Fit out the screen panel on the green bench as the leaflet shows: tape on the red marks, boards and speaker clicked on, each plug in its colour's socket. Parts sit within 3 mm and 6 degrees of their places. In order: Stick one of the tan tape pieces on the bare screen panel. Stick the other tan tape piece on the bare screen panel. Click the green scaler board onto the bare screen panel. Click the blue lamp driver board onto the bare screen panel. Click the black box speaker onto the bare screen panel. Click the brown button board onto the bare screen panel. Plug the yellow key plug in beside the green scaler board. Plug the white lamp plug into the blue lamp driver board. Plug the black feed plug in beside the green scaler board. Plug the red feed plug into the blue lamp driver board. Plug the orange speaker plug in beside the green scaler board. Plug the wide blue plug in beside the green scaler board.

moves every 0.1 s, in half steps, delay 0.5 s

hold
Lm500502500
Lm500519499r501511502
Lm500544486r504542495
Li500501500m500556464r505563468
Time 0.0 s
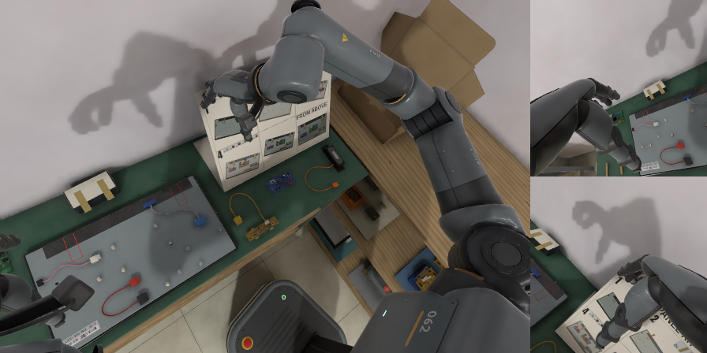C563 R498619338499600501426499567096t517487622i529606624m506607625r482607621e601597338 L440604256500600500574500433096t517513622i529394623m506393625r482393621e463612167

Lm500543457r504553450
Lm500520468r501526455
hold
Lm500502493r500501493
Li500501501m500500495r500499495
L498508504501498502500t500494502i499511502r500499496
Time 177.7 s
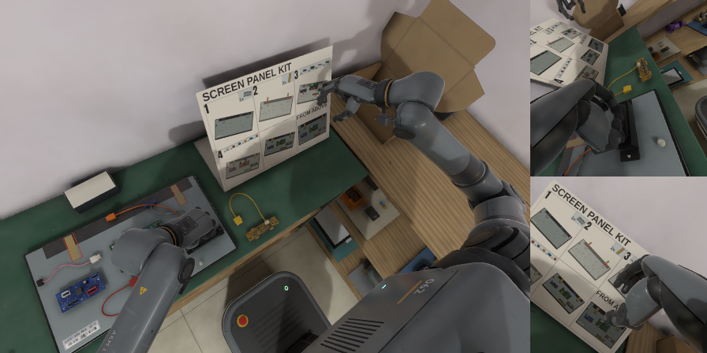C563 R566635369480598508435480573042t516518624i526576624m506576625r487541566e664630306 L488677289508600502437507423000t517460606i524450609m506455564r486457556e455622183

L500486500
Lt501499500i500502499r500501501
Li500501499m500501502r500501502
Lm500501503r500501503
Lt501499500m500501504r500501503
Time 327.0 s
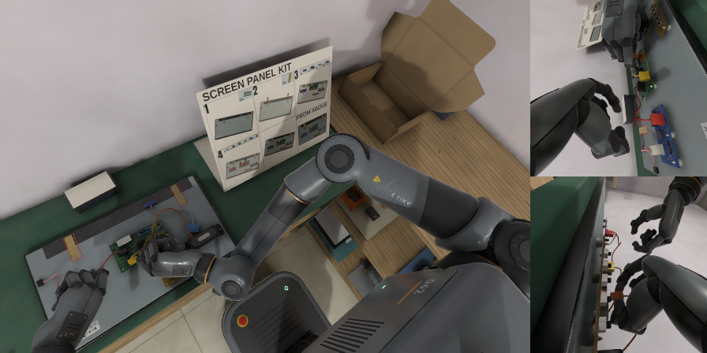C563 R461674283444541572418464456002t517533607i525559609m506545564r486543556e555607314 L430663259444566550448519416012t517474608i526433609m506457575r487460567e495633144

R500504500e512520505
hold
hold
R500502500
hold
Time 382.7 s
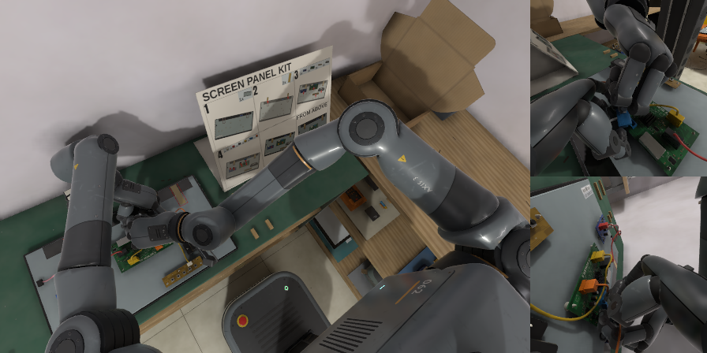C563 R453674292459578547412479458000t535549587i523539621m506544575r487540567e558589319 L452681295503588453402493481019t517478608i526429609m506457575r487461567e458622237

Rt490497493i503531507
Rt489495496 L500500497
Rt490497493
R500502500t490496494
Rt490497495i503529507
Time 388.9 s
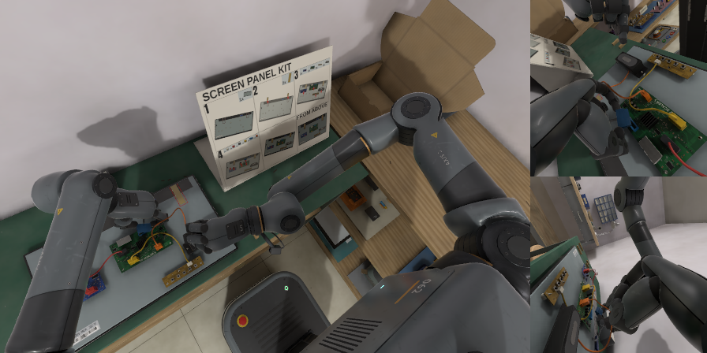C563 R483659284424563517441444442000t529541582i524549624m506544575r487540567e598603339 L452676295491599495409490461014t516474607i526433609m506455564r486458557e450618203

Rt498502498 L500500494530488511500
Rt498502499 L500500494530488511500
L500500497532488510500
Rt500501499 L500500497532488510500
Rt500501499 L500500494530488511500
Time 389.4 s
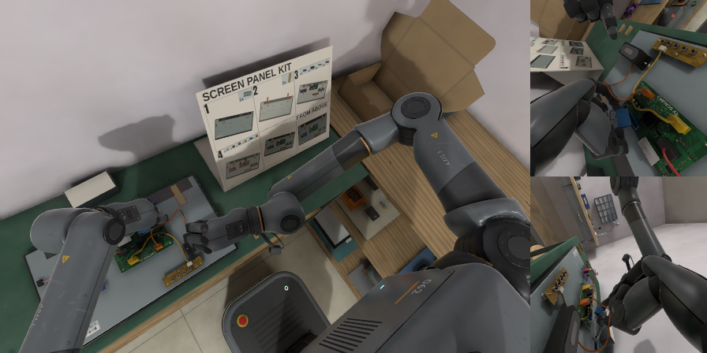C563 R483659284424563517441444442000t527541582i524550625m506544575r487540567e598603339 L451675295479595522415493448014t516474607i526433609m506455564r486458557e451614186

L500500494530488511500
L502500496532488510500
L503500497532488510500
L502500496523490509500
L499500496512494505500
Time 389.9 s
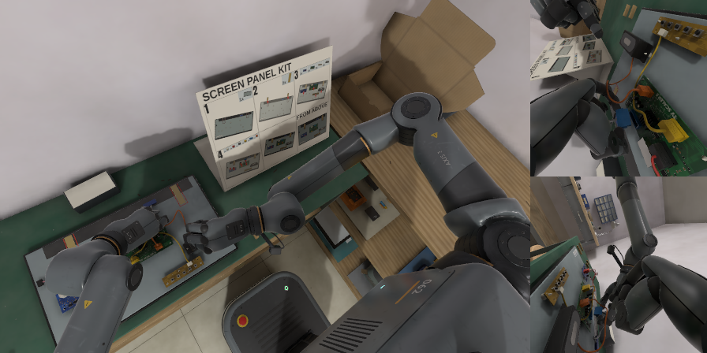C563 R483659284424563517441444442000t525543581i523547624m506544575r487540567e598603339 L451675295466583545422501438014t516474607i526433609m506455564r486458557e456610174

hold
L498502501
hold
L497502500505500503500
L494506500515502505500
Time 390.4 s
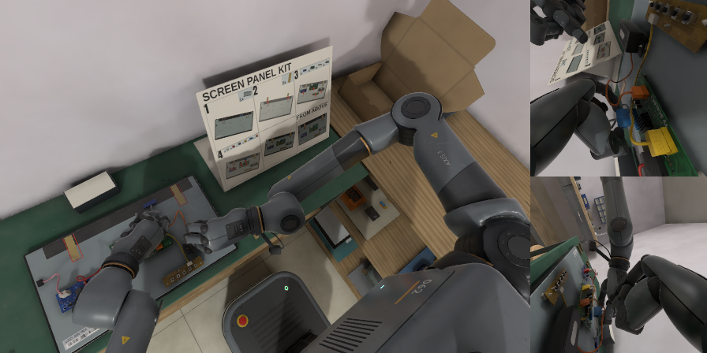C563 R483659284424563517441444442000t525543581i523547624m506544575r487540567e598603339 L451674294455567559427511432014t516474607i526433609m506455564r486458557e464622164

L494508500518502506500
L497508497514500504500
L500506497508500504500
hold
hold
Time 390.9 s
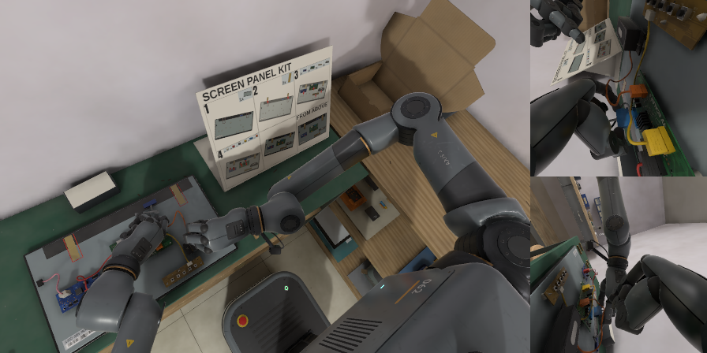C563 R483659284424563517441444442000t525543581i523547624m506544575r487540567e598603339 L450675294453563562427512433014t516474607i526433609m506455564r486458557e465623164

hold
L500502500
L503504500
L502504499
hold
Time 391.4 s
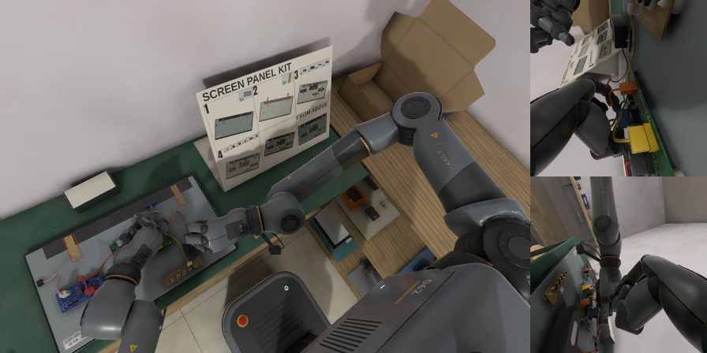C563 R483659284424563517441444442000t525543581i523547624m506544575r487540567e598603339 L450676294452556567426515434014t516474607i526433609m506455564r486458557e467626162

hold
L502504499
hold
L502502499
hold
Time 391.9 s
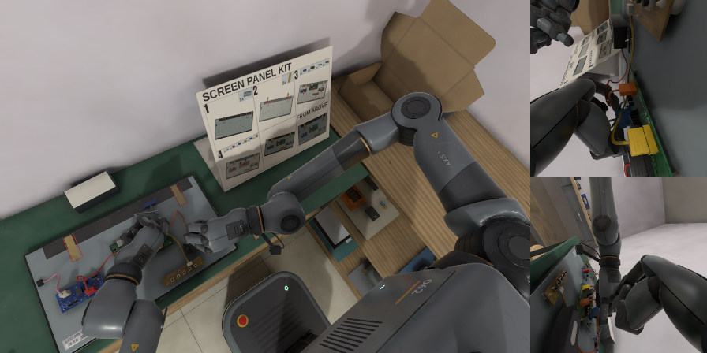C563 R483659284424563517441444442000t525543581i523547624m506544575r487540567e598603339 L450676294452556568426515434014t515474607i526433609m506455564r486458557e467626163

hold
L503502497
L505504496
L503504495
L503504495
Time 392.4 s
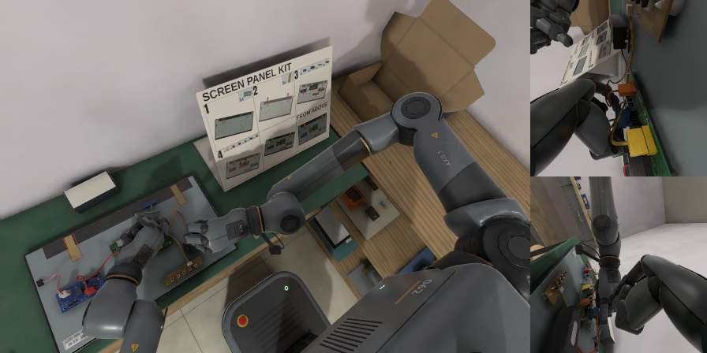C563 R483659284424563517441444442000t525543581i523547624m506544575r487540567e598603339 L450676294452556567426515434014t515474607i526433609m506455564r486458557e468627162

hold
hold
L502506496502494496500
L502506496505490490500
L502506496504492492500
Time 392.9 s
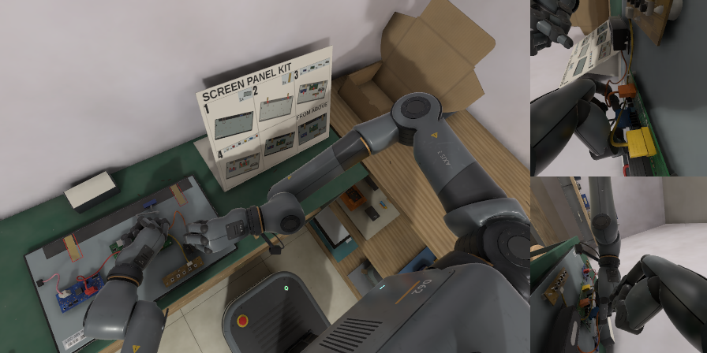C563 R483659284424563517441444442000t525543581i523547624m506544575r487540567e598603339 L451676294452556568426515434013t514474607i526433609m506455564r486458557e468627162

hold
hold
L502510496t505488496i499512495
L502512496500500497500t505486495i499514494
Lt505485495i499515493
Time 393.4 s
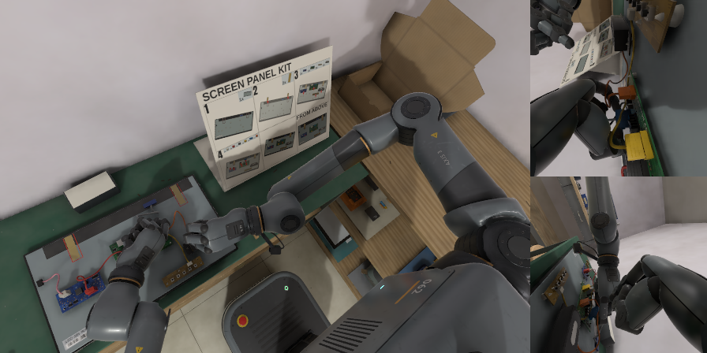C563 R483659284424563517441444442000t525543581i523547624m506544575r487540567e598603339 L451677293451556567430520432013t514474607i526433609m506455564r486458557e472631161

hold
L500510497
hold
Lt507484495i499516493
L500514494502500496500t507483494i499517492
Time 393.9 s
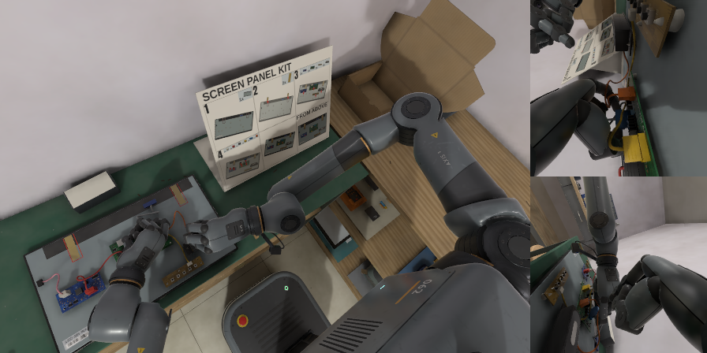C563 R484659284424563517441444442000t525543581i523547624m506544575r487540567e598603339 L451677293451556567430521432013t513473607i526433608m506455564r486458557e472631161

L502518493
L500518494500500497500
hold
hold
L500518494502500496500t508482493i499519490
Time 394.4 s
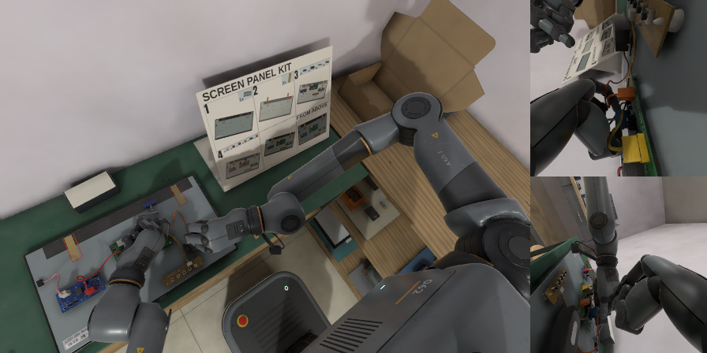C563 R484659284424563517441444442000t525543581i523547624m506544575r487540567e598603339 L451677293452556567430522432012t513473607i526433608m506455564r486458557e471631161

L499520493502500493500t508481493i499520490
L499520493
Lt509481493
hold
hold
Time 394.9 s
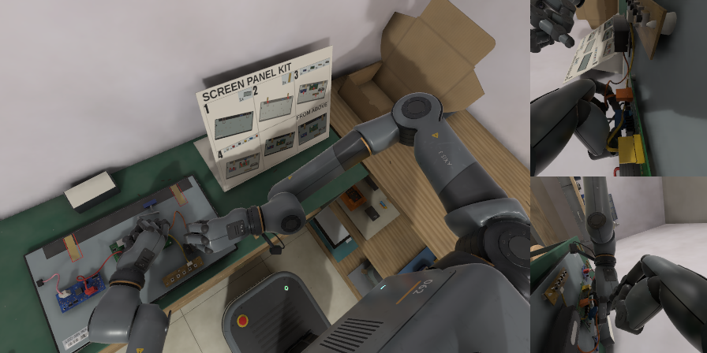C563 R484659284424563517441444442000t525543581i523547624m506544575r487540567e598603339 L451678293453556568431524432012t512472606i526433609m506455564r486458557e471630161

hold
L500510497500500497500t509483493i499519490
L500508500502500496500t509485495i499517492
L500504500t508487496i499516493
L503502500t508488496i499514494
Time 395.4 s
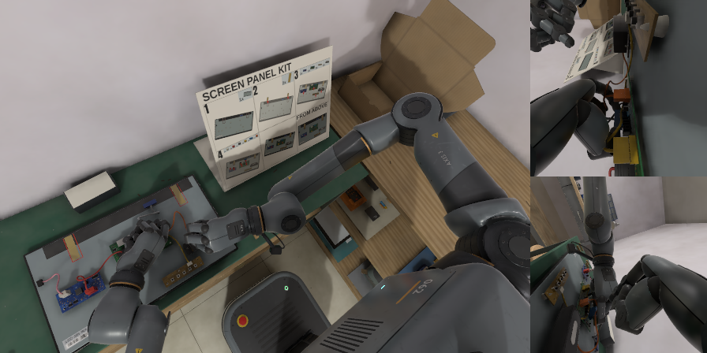C563 R484659284424563517441444442000t525543581i523547624m506544575r487540567e598603339 L451679293454556569431526432011t510471606i526433609m506455564r486458557e471630161

L503504500502500499500t507488496
Lt507488496i499513494
L502504499t507489496
Li499512495
Lt507489497
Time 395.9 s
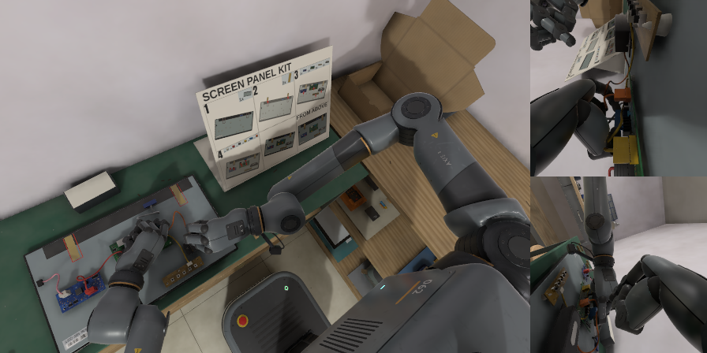C563 R483659284424563517441444442000t525543581i523547624m506544575r487540567e598603339 L451678293454557569432527432012t511472607i526433609m506455564r486458557e471630161

L503500500496500498500t506493498i499508496m500500502r500500502
L504498502492500499500t506501501i500500499m500501507r500502506
L504496502490500501500t505506501i500495500r500502507
L504492502492500499500t505507500i501494500m500500506r500501506
L504488502492500499500t504506500m500500506r500500505
